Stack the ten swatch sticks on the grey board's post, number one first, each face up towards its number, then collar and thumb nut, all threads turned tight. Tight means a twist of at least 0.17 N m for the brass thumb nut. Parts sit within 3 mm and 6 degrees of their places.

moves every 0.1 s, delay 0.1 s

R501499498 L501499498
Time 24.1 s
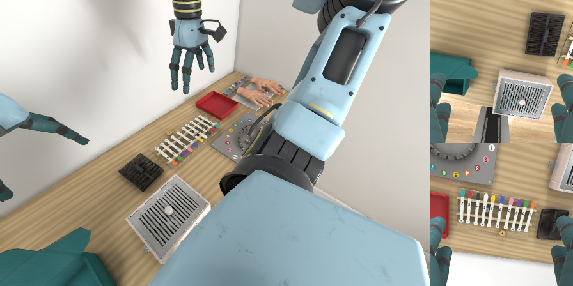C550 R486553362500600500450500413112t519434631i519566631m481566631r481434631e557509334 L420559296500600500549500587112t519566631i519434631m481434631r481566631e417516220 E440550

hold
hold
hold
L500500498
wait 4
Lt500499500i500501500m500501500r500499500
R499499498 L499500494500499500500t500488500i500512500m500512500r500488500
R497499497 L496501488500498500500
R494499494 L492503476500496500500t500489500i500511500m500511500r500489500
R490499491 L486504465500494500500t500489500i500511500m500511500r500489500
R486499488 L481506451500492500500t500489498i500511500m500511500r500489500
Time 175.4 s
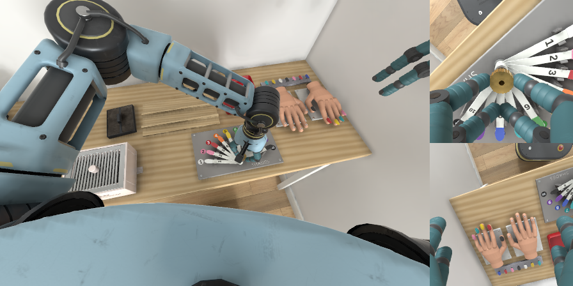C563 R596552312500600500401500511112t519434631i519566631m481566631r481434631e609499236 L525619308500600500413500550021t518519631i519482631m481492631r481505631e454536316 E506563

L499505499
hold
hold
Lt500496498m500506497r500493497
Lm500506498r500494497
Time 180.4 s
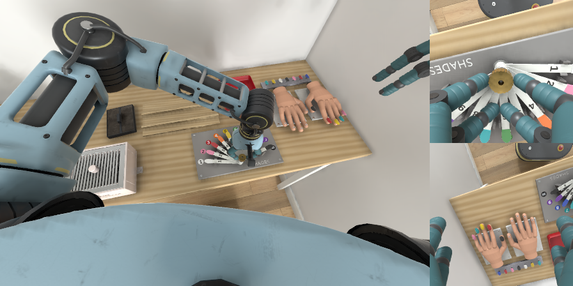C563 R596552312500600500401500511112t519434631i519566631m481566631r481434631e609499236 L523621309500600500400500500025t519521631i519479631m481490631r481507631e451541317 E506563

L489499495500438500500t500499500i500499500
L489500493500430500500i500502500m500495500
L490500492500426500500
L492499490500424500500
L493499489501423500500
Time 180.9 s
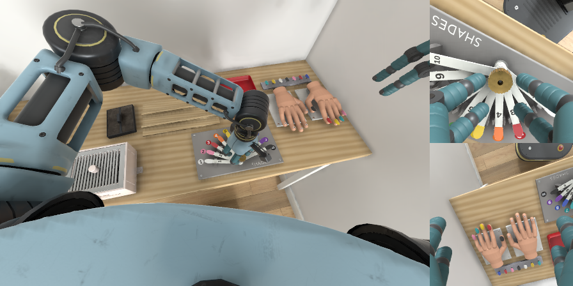C563 R596551312500600500401500511112t519434631i519566631m481566631r481434631e609499236 L520621307500600500429500430030t519522631i519476631m481478631r481522631e448541318 E506563

L496499488500423500500e500496500
L498500487500423500500e505496499
L501500487500423500500
L503500487500423500500
L505499489500423500500
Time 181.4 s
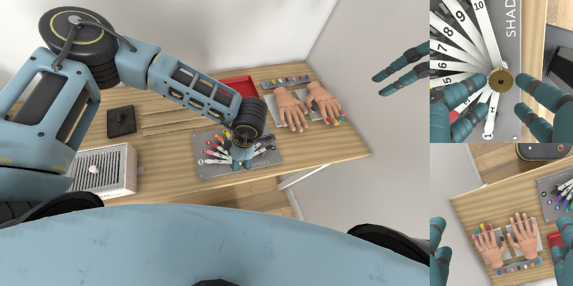C563 R596552312500600500401500511112t519434631i519566631m481566631r481434631e609499236 L519621303500600500524500403029t519522631i519477631m481478631r481523631e448539318 E506563

L507499490500423500500
L509500492500423500500
L510500495500423500500
L511500497500423500500e512498498
L511499500500424500500
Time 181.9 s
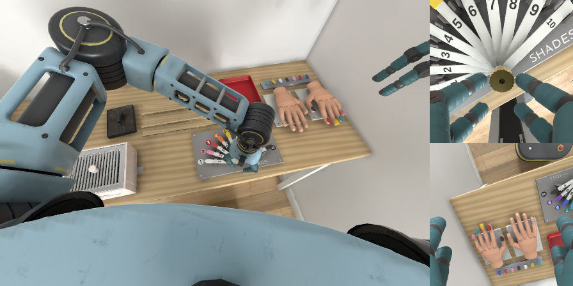C563 R596552312500600500401500511112t519434631i519566631m481566631r481434631e609499236 L522621299500600500598500482029t519522631i519477631m481478631r481523631e453540317 E506563

L511499502500424500500
L510499505500423500500
L509499507500423500500
L507500508500423500500
L505500510500423500500
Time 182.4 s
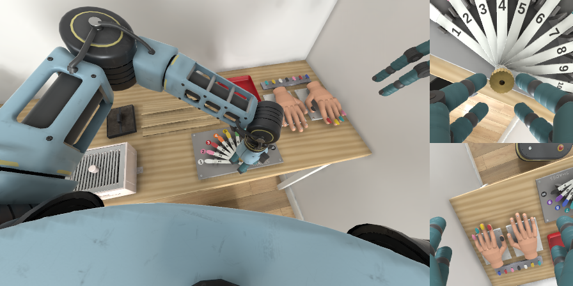C563 R596552312500600500401500511112t519434631i519566631m481566631r481434631e609499236 L526621301500600500566500575029t519522631i519477631m481478631r481523631e456539316 E506563

L502500511500423500500
L499499512500423500500
L497499511500424500500
L495499511500424500500
L493500509500426500500e496493500
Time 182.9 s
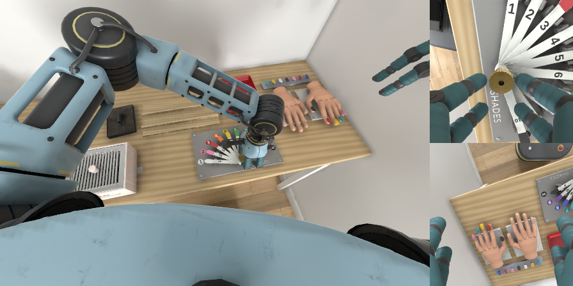C563 R596552312500600500401500511112t519434631i519566631m481566631r481434631e609499236 L527621305500600500478500598029t519522631i519477631m481478631r481523631e456539316 E506563

L492500508500431500500e496493500
L492500505500444500500
L494499503500459500500
L495499501500475500500
hold
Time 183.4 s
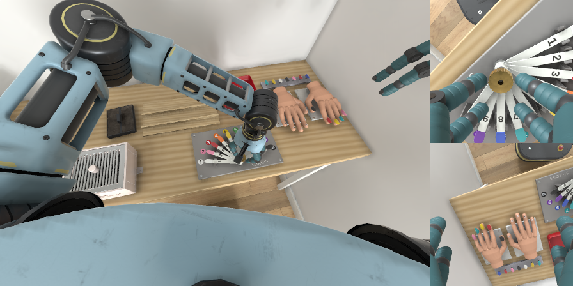C563 R596552312500600500401500511112t519434631i519566631m481566631r481434631e609499236 L525621308500600500412501547029t519522631i519477631m481478631r481523631e454537316 E506563

hold
hold
hold
hold
L499500499500501500500t500495500i500505500m500506500r500494500
L499500499500502500500
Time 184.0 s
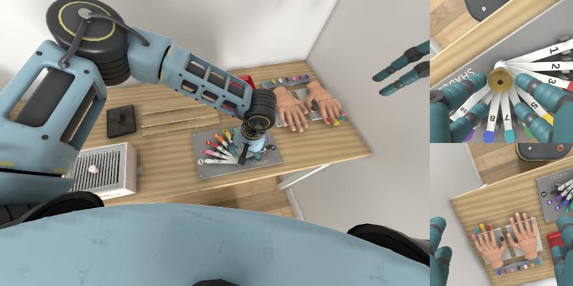C563 R596552312500600500401500511112t519434631i519566631m481566631r481434631e609499236 L524621308500600500407500537028t519521631i519478631m481478631r481522631e454537316 E506563

L500500499500508500500i500505500r500494500
L502500498500516500500i500504499m500503499r500496499
L504499497501532500500t499492497i500514495m500513495r500487495
L505500494501548500500t499486494i500524490m500521490r500478490
L506500492500562500500t500486494i500523490m500520490r500480490
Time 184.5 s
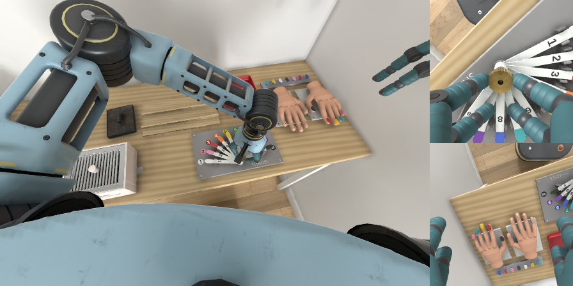C563 R596552312500600500401500511112t519434631i519566631m481566631r481434631e609499236 L525621308500600500417500556020t519517631i519481631m481488629r481512630e455537316 E506563

L505499489500571500500t500486495m500513494r500487494
L504499488500575500500t500488496i500520492m500508497r500492497
L501499487500576499500i500519493m500507498r500494498
L499499487500576499500t500489497i500517494m500505498r500495498
L496499487500577500500t500491497i500515494m500504498r500496498
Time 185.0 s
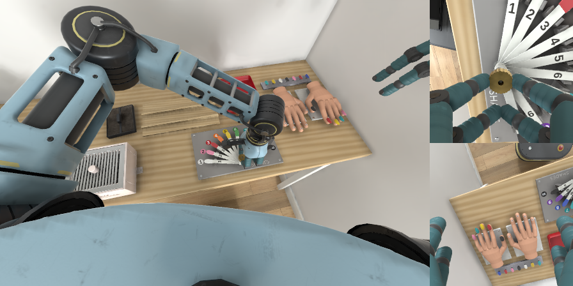C563 R596552312500600500401500511112t519434631i519566631m481566631r481434631e609499236 L527621304500600500497500600019t519517630i519482631m481494627r481506628e456539316 E506563

L494499487500577500500t500492497i500514495m500502499r500498499
L492499489500577500500t500493498i500511497m500501500r500500499
L489499490500577500500t500494498i500509497m500499500r500501500
L488499492500577500500
L487500495500576500500m500499500r500501500e490497502
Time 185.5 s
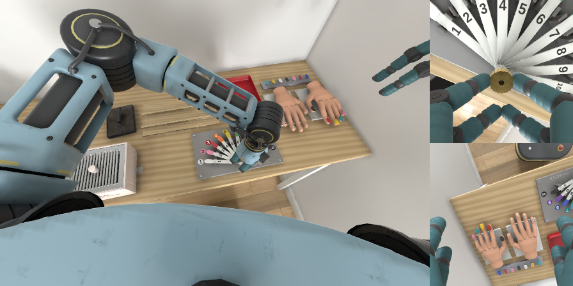C563 R596552312500600500401500511112t519434631i519566631m481566631r481434631e609499236 L525621300500600500585500553020t519518631i519482631m481493628r481507628e455540316 E506563

L486500498500576500500
L486500500500576500500t500492498i499510497m500501500r500498500
L487500502500577500500t500491497i499511496m500503499r500497499
L487499505500577500500t500490497i499512496r500496499
L489499507500577500500t500491497i499511496r500498499
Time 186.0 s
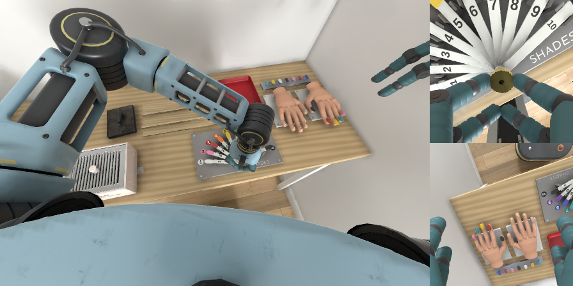C563 R596552312500600500401500511112t519434631i519566631m481566631r481434631e609499236 L521622300500600500589500454020t519518631i519482631m481493628r481507628e451540317 E506563

L491500509500577500500i499510497m500501500
L493500510500577500500t500492498i499510497r500499500
L495500511500577500500t500493498i499509497m500499500r500501500
L497499512500576500500i499509497
L500499512500576500500t500494498i499508497m500499500r500501500
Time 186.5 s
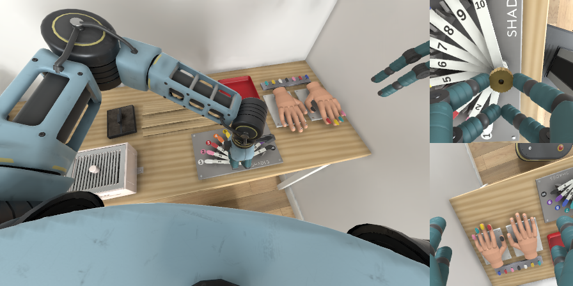C563 R596552312500600500401500511112t519434631i519566631m481566631r481434631e609499236 L518622304500600500506500400020t519517631i519482631m481492628r481507628e448540318 E506563

L503500511500577500500i499508498m500499501r500501501
L505500510500577500500i499508498
L507500508500577499500i499509497
L509500506500574499500
L509500504500569499500t499495499
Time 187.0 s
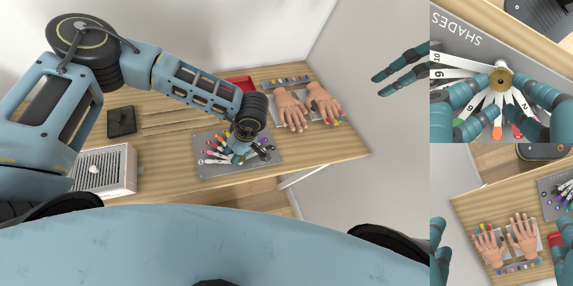C563 R596552312500600500401500511112t519434631i519566631m481566631r481434631e609499236 L521622308500600500412500452020t519517631i519481631m481491629r481509629e449542318 E506563

L508499502500556500500i499508498m500499500r500501500
L505499500500542500500t499496499
L503500500500525500500i499507498m500498500r500502500
Li499506498m500498501r500502501
Lt500497499i499506498m500498501r500502501
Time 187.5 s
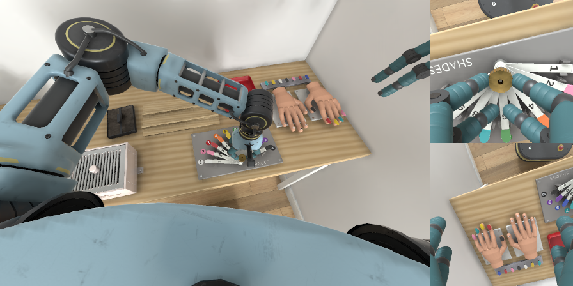C563 R596552312500600500401500511112t519434631i519566631m481566631r481434631e609499236 L523622309500600500400500504020t519517631i519481631m481490629r481510629e451543318 E506563

Lt500496499i499506498
Li499507498
Li499507498
Lt500497499i499505499
Lt500499500i500502500
L498499499501498500500t500501500i500499500m500499500r500501500
L497499499501492500500t500503500i500497500m500497500r500503500e499497500
L496500499500484500500t500505500i500495500m500494500r500506500
L494500499500468500500t500505500i500495500m500491501r500509501
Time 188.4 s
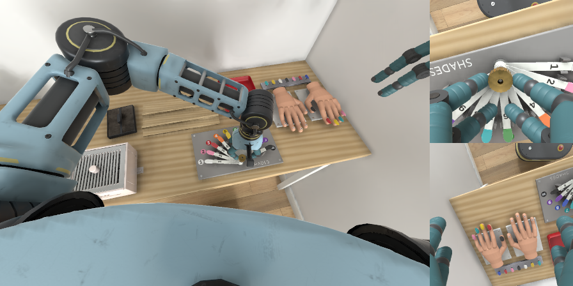C563 R596552312500600500401500511112t519434631i519566631m481566631r481434631e609499236 L523622309500600500400500504023t519519631i519479632m481488630r481512630e451543317 E506563

L491500498500452500500t500503500i500498500m500492501r500508501
L489499496500438500500i500501500m500494501r500506501e494494500
L489499493500430500500e494493500
L490499491500426500500i500502499r500502500e494493500
L492499489500424500500e497498500
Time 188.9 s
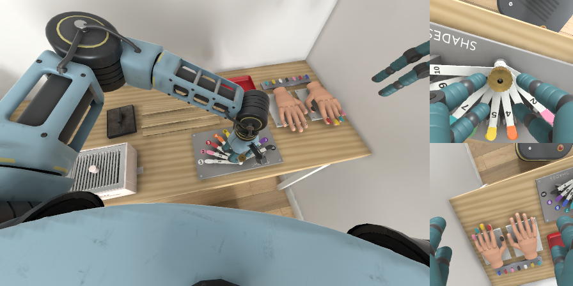C563 R596552312500600500401500511112t519434631i519566631m481566631r481434631e609499236 L520621308500600500422500437030t519523631i519477632m481479631r481521631e448540318 E506563

L494500488500423500500m500499500r500501500e498498500
L496500487500423500500
L498500487500423500500
L501499487500423500500
L503499488500423500500
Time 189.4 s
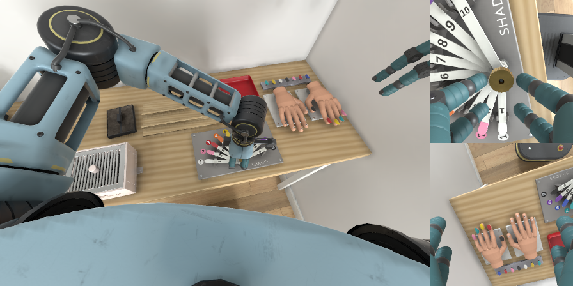C563 R596552312500600500401500511112t519434631i519566631m481566631r481434631e609499236 L518621304500600500504500400029t519523631i519478631m481478631r481522631e448539318 E506563

L506499489500423500500
L508500490500423500500
L509500492500423500500
L510500495500423500500e513499498
L511499497500423500500
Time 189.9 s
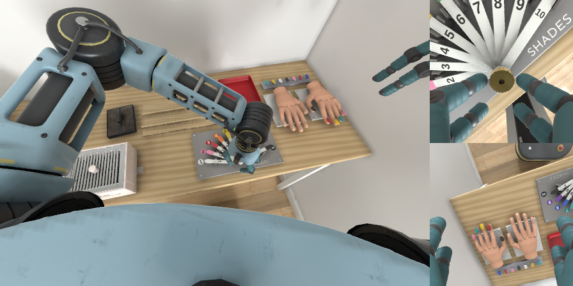C563 R596552312500600500401500511112t519434631i519566631m481566631r481434631e609499236 L521621300500600500593500462029t519523631i519478631m481477631r481522631e452540317 E506563

L511499500500423500500
L511499502500423500500
L510500505500423500500
L508500506500424500500
L507500508500424500500
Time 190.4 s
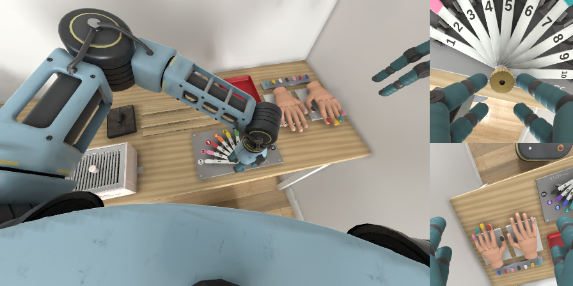C563 R596552312500600500401500511112t519434631i519566631m481566631r481434631e609499236 L525621300500600500585500552029t519523631i519478631m481477631r481522631e455540317 E506563

L505499510500424500500
L503499511500423500500e503497499
L500499512500423500500
L497499511500423500500
L495500511500424500500
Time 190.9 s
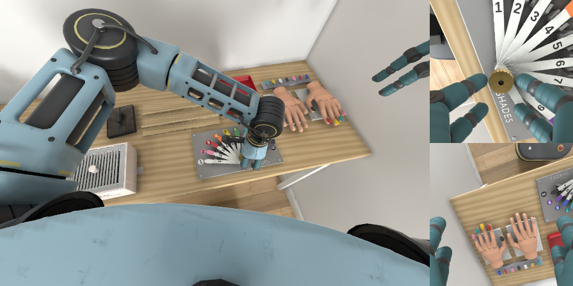C563 R596552312500600500401500511112t519434631i519566631m481566631r481434631e609499236 L527621304500600500499500600029t519523631i519478631m481477631r481522631e457540316 E506563

L493500509500426500500
L491500508500430501500
L492499505500443500500
L493499503500459500500
L496499501500476500500
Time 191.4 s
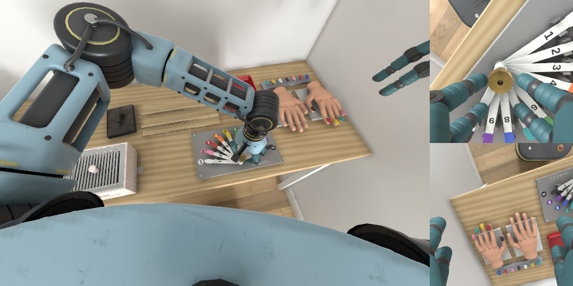C563 R596552312500600500401500511112t519434631i519566631m481566631r481434631e609499236 L525621308500600500414500551029t519523631i519478631m481477631r481522631e454538316 E506563

L497500500500488500500
hold
hold
hold
hold
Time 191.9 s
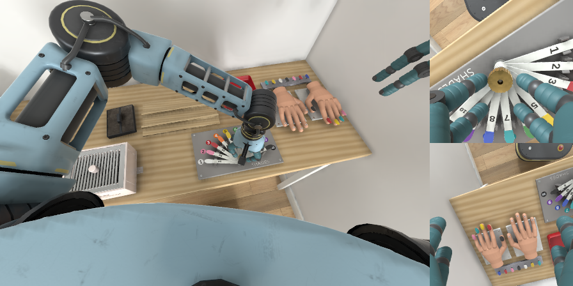C563 R596552312500600500401500511112t519434631i519566631m481566631r481434631e609499236 L524621308500600500407500537029t519523631i519478631m481477631r481522631e454538317 E506563

L499499499500501500500t500495500i500504500m500505500r500496500
L500499499500502500500
L501499498500508500500t500495500i500504500r500496500
L501500498500516500500t500499500i500501500m500501500r500499500
L503500496500532500500t500491496i500514495m500513495r500487495
L505500495500548500500t500482492i500527488m500525488r500475488
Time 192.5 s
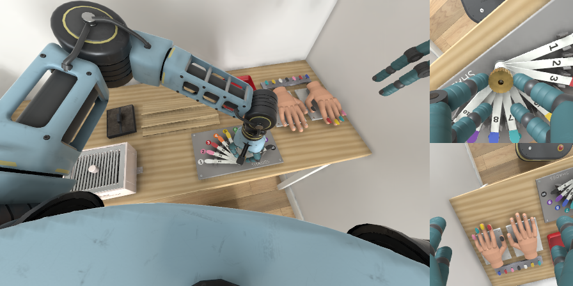C563 R596552312500600500401500511112t519434631i519566631m481566631r481434631e609499236 L525621308500600500413500550022t519518631i519480631m481483631r481517630e454538316 E506563

L506499492500562500500t500480490i500531484m500529484r500471485
L506499490500571499500t500483492i500529486m500519490r500482490
L504499488500575499500t500483493i500528487m500514493r500486493
L502499487500576499500t500484494i500527488m500513494r500488494
L499499486500577500500i500525488m500512494e504499499
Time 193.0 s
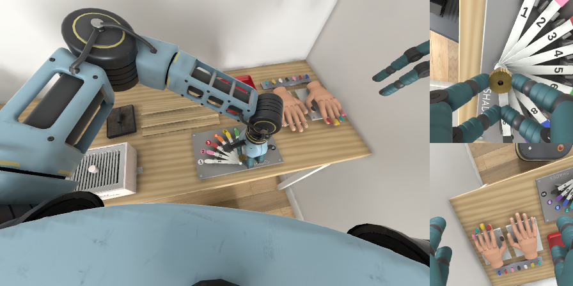C563 R596552312500600500401500511112t519434631i519566631m481566631r481434631e609499236 L527621305500600500477500597018t519516630i519482630m481495626r481505626e456540316 E506563

L496499486500577500500t500485494i500524489m500511494r500489495
L494499487500577500500t500486495i500522491m500509496r500491496
L491499489500577499500t499487496i500520492m500508497r500492497
L489499490500576499500i500519492m500506497r500493497
L488499492500576499500t499488496i500518493m500506497r500494497
